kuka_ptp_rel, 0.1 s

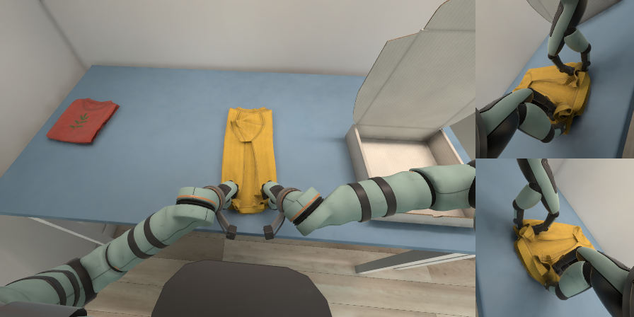R joints 65 45 -93 128 39 -85 112, 352 -56 14, 1 0 -100, 90 44 1, 9, tips 13 32 102, 17 51 104, 4 55 104. L joints 15 23 -45 128 34 -102 67, 344 54 14, 0 0 -100, -93 38 0, 12, tips 13 -30 103, 17 -53 104, 3 -55 104. Torso joints 258. Base. Head 5 50. Camera 124 7 572, 55 6 -83, 9 -100 -1

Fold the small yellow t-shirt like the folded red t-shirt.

R: PTP_REL {A1 0.01, A2 0.00, A3 0.00, A4 -0.04, A5 0.01, A6 0.05, A7 -0.03}
R: GRIP(10.9)
R: SET_thumb({thumb_x 0.1, thumb_y -1.5, thumb_z 0.6})
R: SET_index({index_x 0.1, index_y 1.0, index_z 0.1})
L: GRIP(25.7)
L: SET_thumb({thumb_x -0.3, thumb_y 1.9, thumb_z 0.2})
L: SET_middle({middle_x 0.0, middle_y -1.0, middle_z 0.2})
